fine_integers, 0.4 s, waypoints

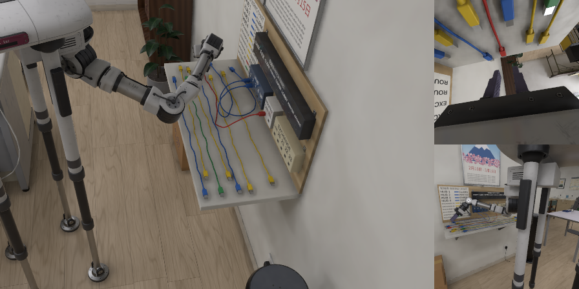R 825 62 878, 27 66 -70, -93 37 0, 27. Base. Camera -211 -1331 1988, 47 55 -69, 81 -58 8
82469,6200,87758,-13582,20102,5646,2675,0,0,0

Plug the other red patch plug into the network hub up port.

83712,8128,82086,-13573,20121,5736,2675,3,-4,2
